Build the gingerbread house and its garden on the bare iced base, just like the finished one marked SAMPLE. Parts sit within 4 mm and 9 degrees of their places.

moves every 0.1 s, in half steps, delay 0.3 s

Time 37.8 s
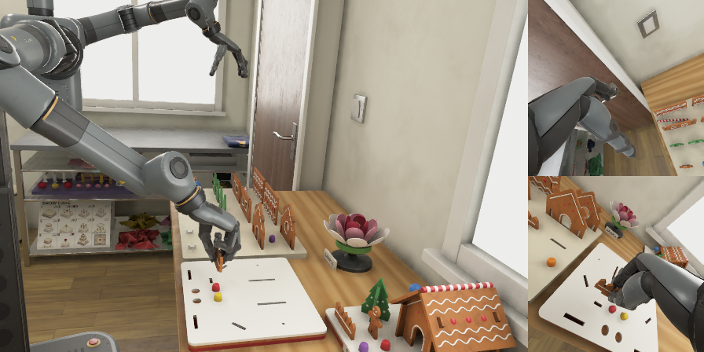C517 R491609453503600500597497524001t516537624i524554625m506555625r487542557e394513421 L475522615500600500412500452096t517513622i529394623m506393625r482393621e378484652

R485506413e480512497
R489506420e470534498
R490512438e468554500
R494514457500498500500e475552503
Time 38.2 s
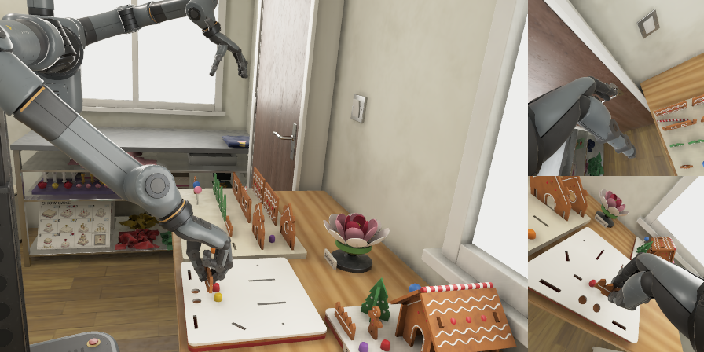C517 R488609431504600500597496524001t516537624i524554625m506555625r487542557e392508421 L476522615500600500412500452096t517513622i529394623m506393625r482393621e378484652

R497516479e485536504
R499516496e496526503
R500512500e496522503
R500508500t503511496r500501499e494516503
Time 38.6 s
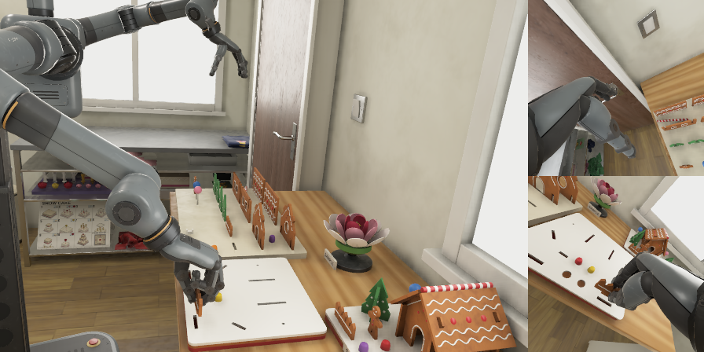C517 R486611418504600500597496523001t516537624i524554625m506555625r487542557e386518421 L475522615500600500412500452096t517513622i529394623m506393625r482393621e378484652

R500504500
hold
hold
hold
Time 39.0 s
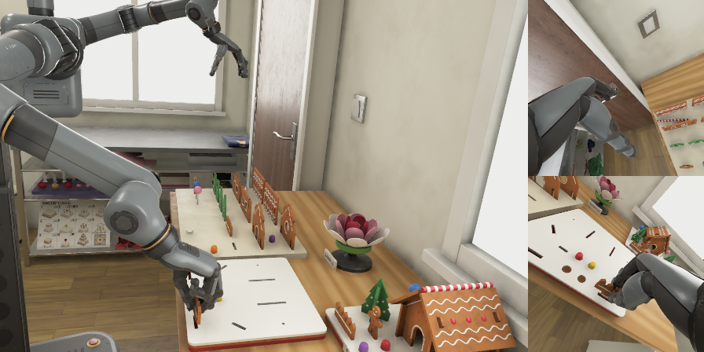C517 R485614416504600500597496524001t516537624i524554625m506555624r486543557e384523422 L476522616500600500412500452096t517513622i529394623m506393625r482393621e378484652

hold
R500500500
R500504500504502499500
R500508500
R498510500504502499500
R498510498
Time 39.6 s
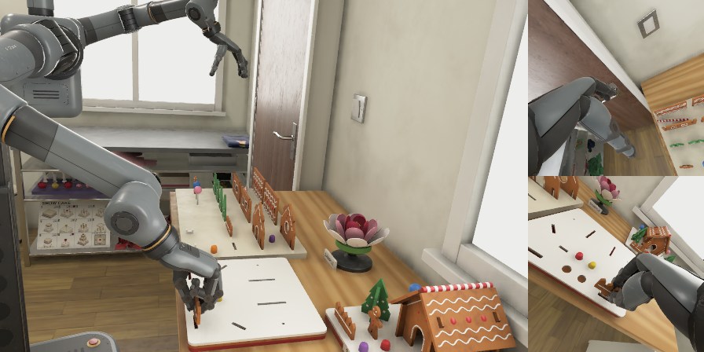C517 R485615416504600500597496524001t517536623i524554625m506555624r486543556e384523422 L476522615500600500412500452096t517513622i529394623m506393625r482393621e378484652

R500508500
R500508500
R500508500
R500508500
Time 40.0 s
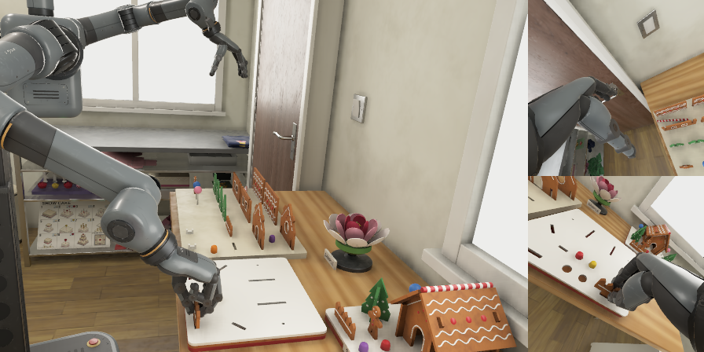C517 R485617416505600503597494523001t517536623i524554625m506555624r486543556e384526422 L476522615500600500412500452096t517513622i529394623m506393625r482393621e378484652

R500508500
R500508500
R500508500
R498506500
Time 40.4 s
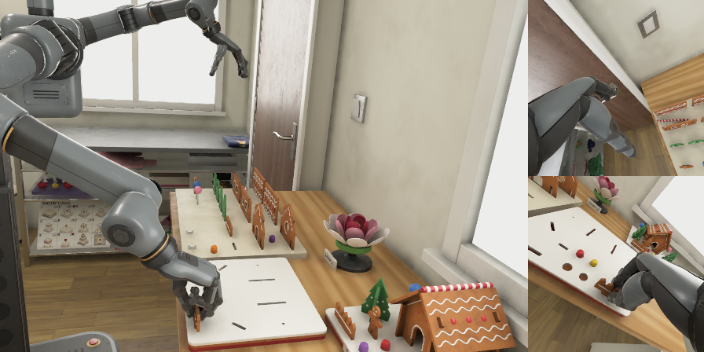C517 R485618416505600503597495523001t517536623i524554625m506555624r486543556e385527423 L476522615500600500412500452096t517513622i529394623m506393625r482393621e378484652

hold
R500502500
hold
hold
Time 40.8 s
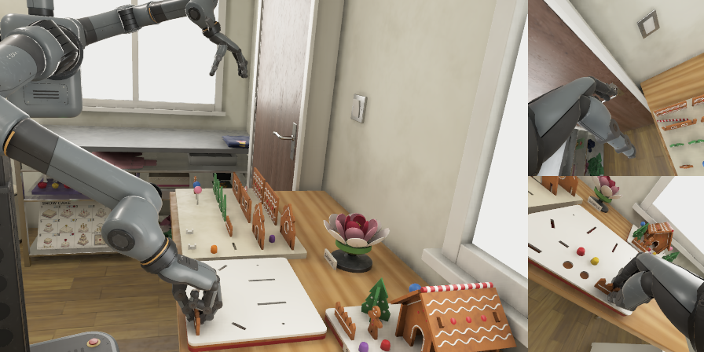C517 R485620416505600503597494523001t517536623i524554625m506555624r486543556e385529423 L476522615500600500412500452096t517513622i529394623m506393625r482393621e378484652

R500500500t501507499i500495499m500497499
R500498500t500501500i500499500m500499500
R500496500t500499500i500501500m500501500
Rt500499500i500502500m500502500
